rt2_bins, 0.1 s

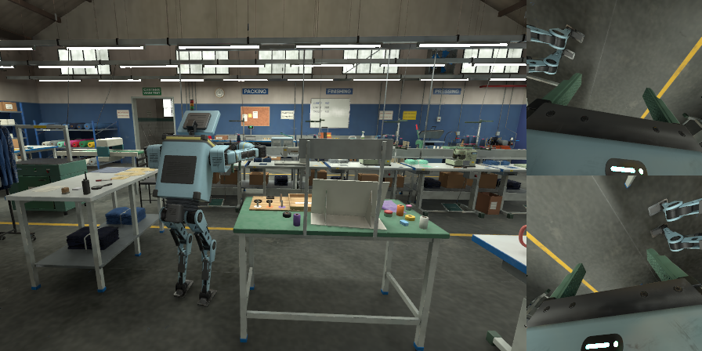R 462 -238 179, 0 1 -100, -97 26 0, 110. L 460 234 178, 0 0 -100, 97 25 0, 110. Base. Camera -1778 -897 627, 96 18 -21, 18 -98 1

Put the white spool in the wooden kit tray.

0 128 128 128 128 128 128 0 128 128 128 128 128 128 0 131 130 126
